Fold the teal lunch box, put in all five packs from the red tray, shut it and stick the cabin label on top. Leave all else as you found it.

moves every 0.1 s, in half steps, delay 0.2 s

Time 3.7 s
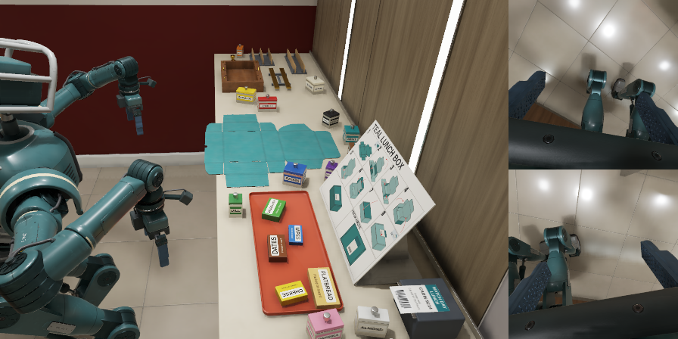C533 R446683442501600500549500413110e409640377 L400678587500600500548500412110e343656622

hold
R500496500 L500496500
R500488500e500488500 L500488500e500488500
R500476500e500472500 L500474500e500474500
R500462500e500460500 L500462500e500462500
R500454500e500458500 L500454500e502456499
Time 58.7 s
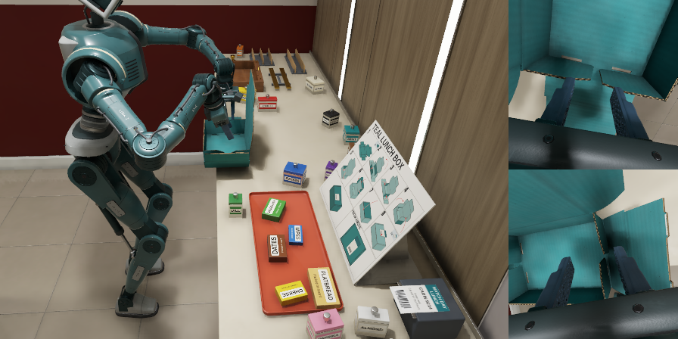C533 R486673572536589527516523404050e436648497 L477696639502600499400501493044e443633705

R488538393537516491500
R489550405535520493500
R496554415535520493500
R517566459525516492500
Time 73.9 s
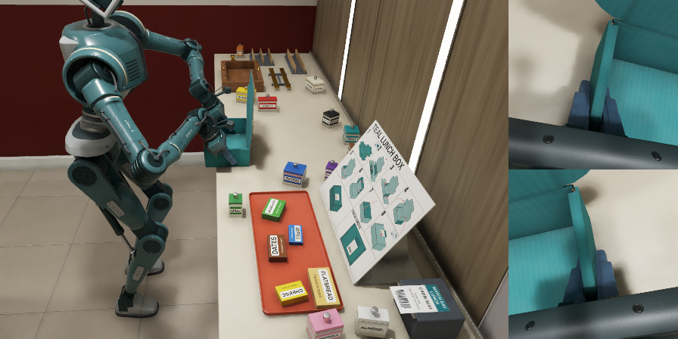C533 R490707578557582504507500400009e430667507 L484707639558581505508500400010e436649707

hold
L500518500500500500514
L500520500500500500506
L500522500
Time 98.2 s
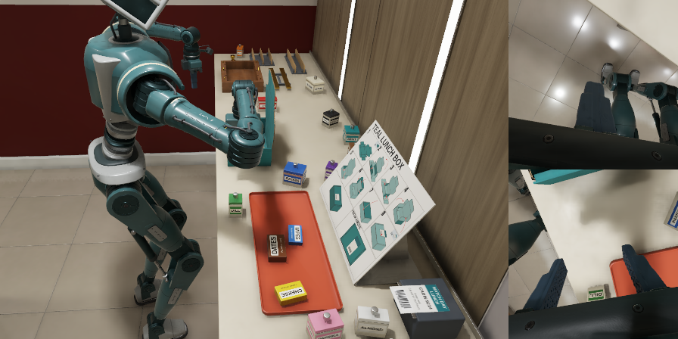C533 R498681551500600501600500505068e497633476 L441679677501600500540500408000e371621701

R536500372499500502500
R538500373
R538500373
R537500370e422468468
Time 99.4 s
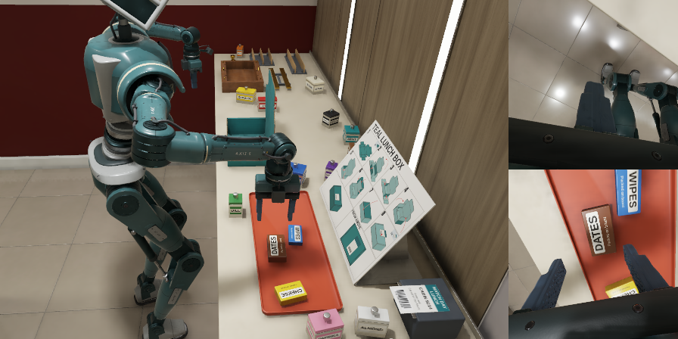C533 R521683468500600501600500504071e451612445 L441679677501600500540500408000e371621701

R500502500
hold
R498508504500500500496
R499546517
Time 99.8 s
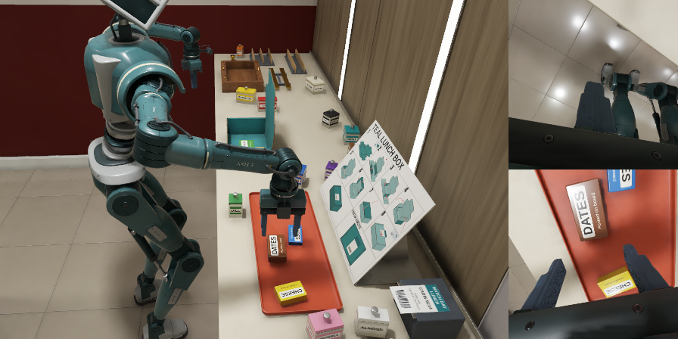C533 R524686460500600500600500504071e452612446 L441679677501600500540500408000e371621701

R500586530500502500500
R499594528
R498580514
R498558506
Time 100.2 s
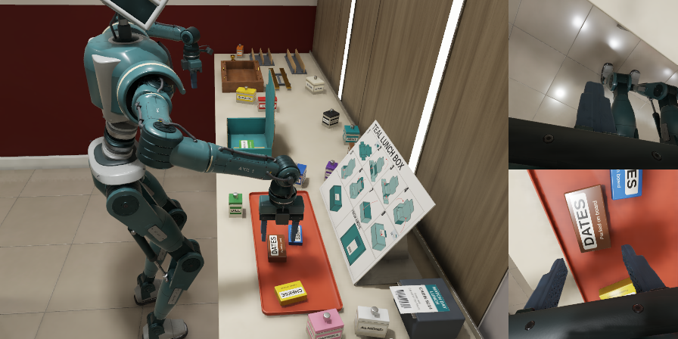C533 R524696463500600500600500503067e456613446 L441679677501600500540500408000e371621701

R499542502500500500460
R500522500500500500460
R500508500500500500460
R500500500500500500460
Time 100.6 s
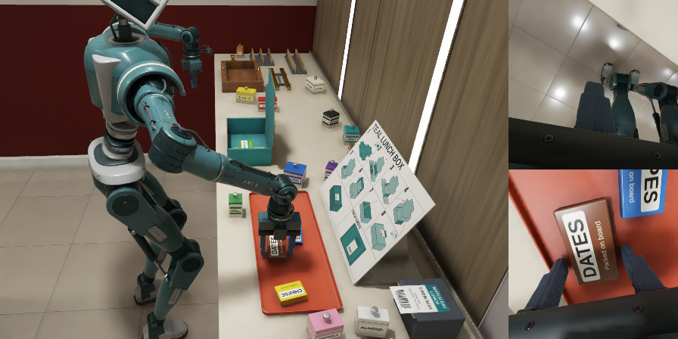C533 R524710465500600500600500503061e461616448 L441679677501600500540500408000e371621701

R500500500500500500490
R500500500500500500490
R500500500500500500490
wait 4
R502446501
R501392503e460486487
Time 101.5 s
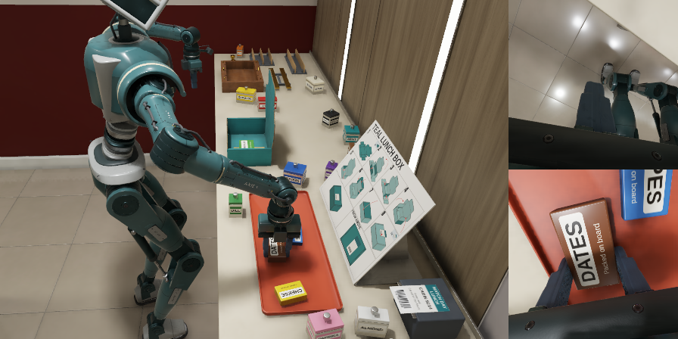C533 R524711465500600500600500503049e462617448 L441679677501600500540500408000e371621701

R497372512
R493386527
R483422565
R471460601
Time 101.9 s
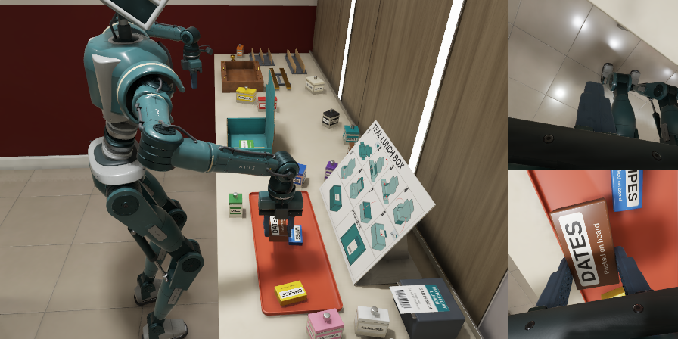C533 R523689467500600500600500503049e455614446 L441679677501600500540500408000e371621701

R464486619
R462496623500498500500
R462500623
R464500624
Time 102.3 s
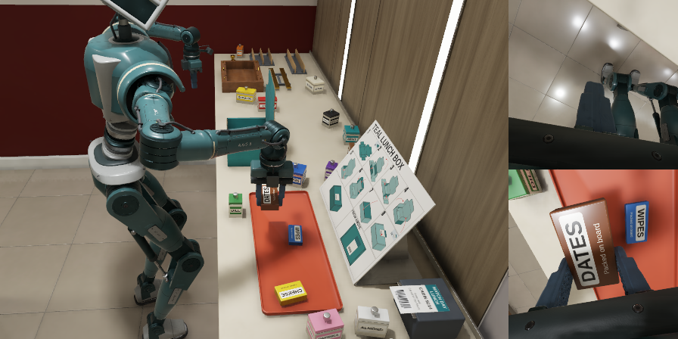C533 R517681489500600500600500503049e455614446 L441679677501600500540500408000e371621701

R465500622
R462500623
R463500621500498500500
R465500622e597542568
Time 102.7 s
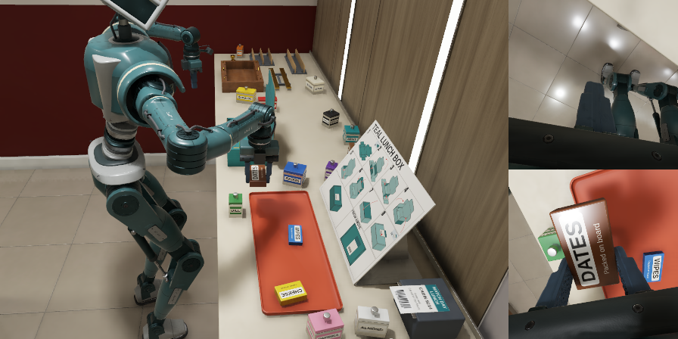C533 R508681516500600500600500504049e468619450 L441679677501600500540500408000e371621701

R464500624e600540587
R465500622501500498500e594536600
R468500624
R474500626
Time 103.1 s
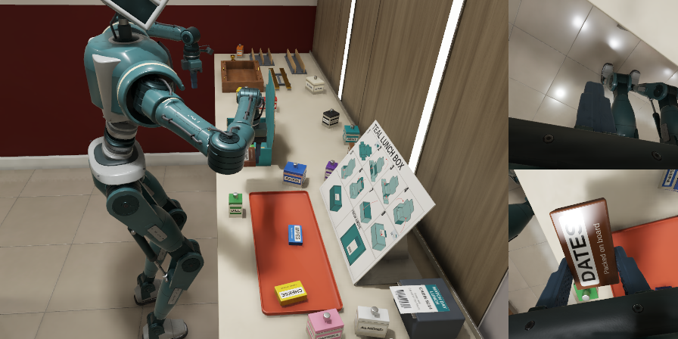C533 R500682542500600499600500505049e489628465 L441679677500600500540500408000e371621701

R486504629502498501500
R496508629
R503508630
R506508627501500498500
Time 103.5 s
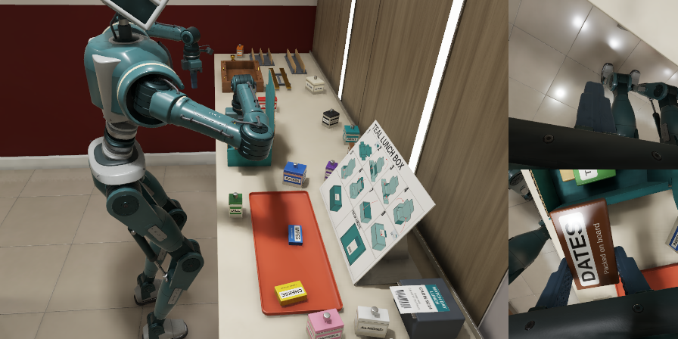C533 R496682570500600499600501505049e506636492 L441679677501600500540500408000e371621701

R507508629e509502624
R507508629e500494622
R508508628
R507508621
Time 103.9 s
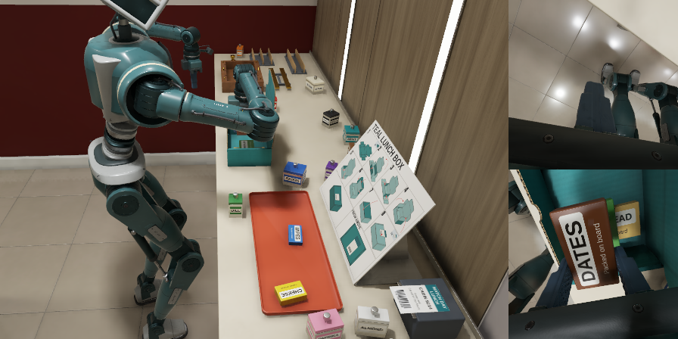C533 R497684598500600499600500505049e511639522 L441679677500600500540500408000e371621701

R505504574
R502502525
hold
hold
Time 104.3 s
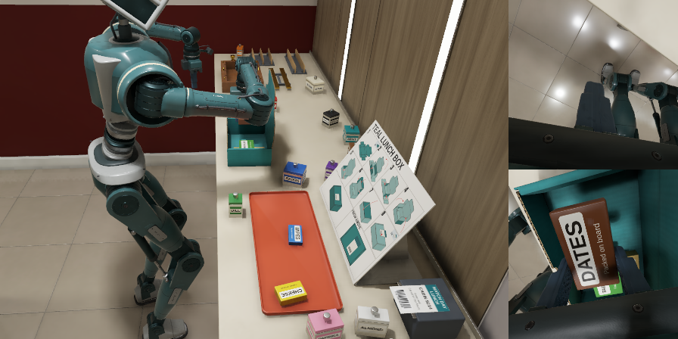C533 R497685618500600499600501505049e507638544 L441679677501600500540500408000e371621701

hold
hold
R504546500
R507592499
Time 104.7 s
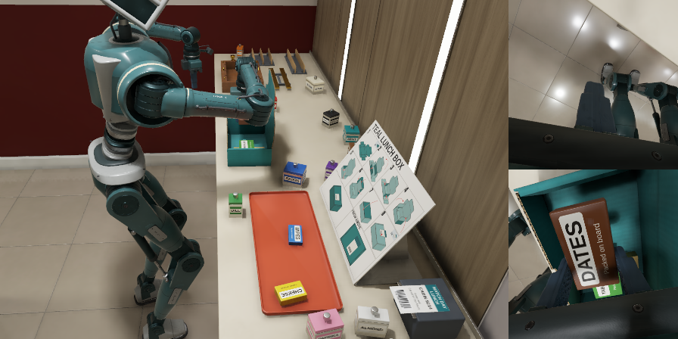C533 R498685618500600500600500505049e507638544 L441679677501600500540500408000e371621701

R503600499
R500578500
R500558500
R500542500501498498514
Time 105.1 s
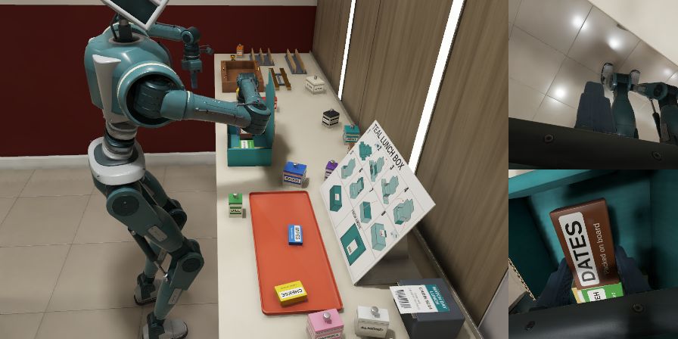C533 R499702618500600499600501505049e505645543 L441679677501600500540500408000e371621701

R500522500500500500513
R500508500502500501500
hold
hold
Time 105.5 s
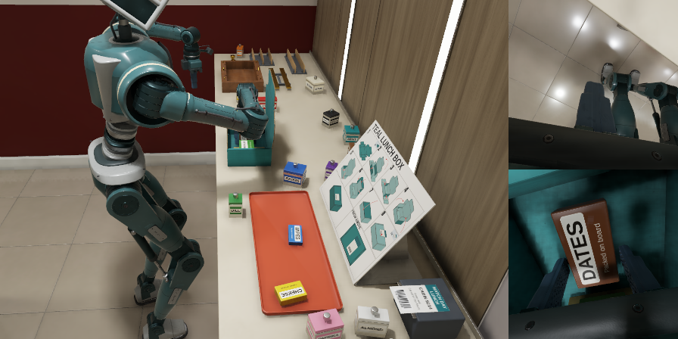C533 R499710618500600500600500505062e503649543 L441679677501600500540500408000e371621701

hold
R500444500e513468501
R500390496
R500380476
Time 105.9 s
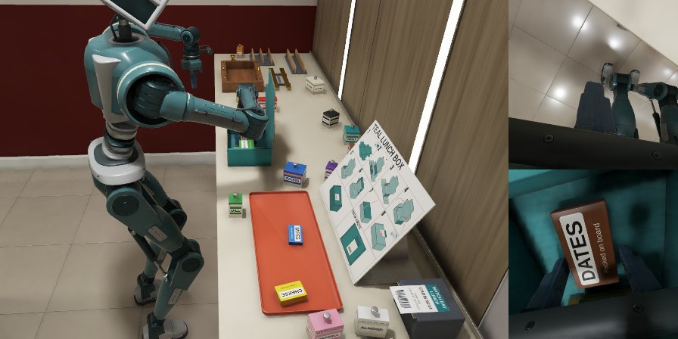C533 R499709618500600500600500506062e504650543 L441679677501600500540500408000e371621701

R497402446
R496438409497502501500
R493470379
R492488368
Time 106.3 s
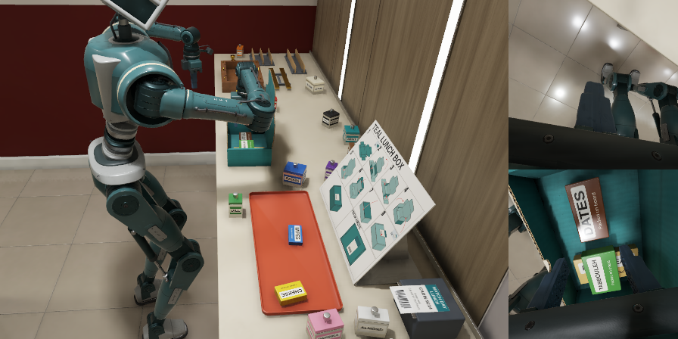C533 R498686610500600501600500506062e509639538 L441679677501600500540500408000e371621701

R493492366
R491492365499502502500e485486363
R493492366
R505492367
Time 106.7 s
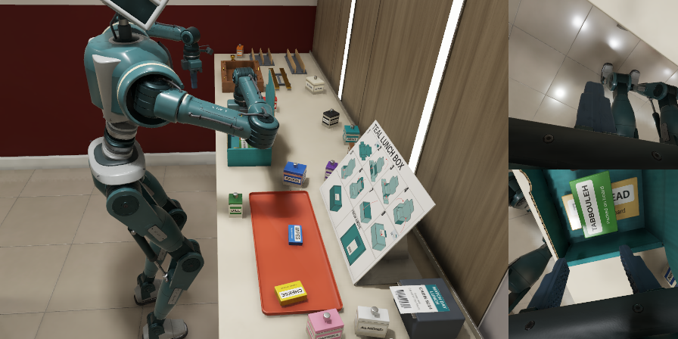C533 R497683582500600500600500505062e510639512 L441679677501600500540500408000e371621701

R520494369499502502503
R538498373499504502500
R552500379497504501500
R562500383497504501500
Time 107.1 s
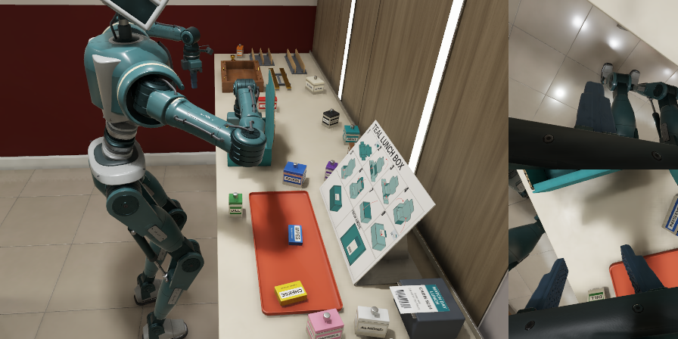C533 R499681553500600501600500503065e501634482 L441679677501600500540500408000e371621701

R563500385499504502500
R563500385500504500500
R561500385498504499503
R564500382498504499500
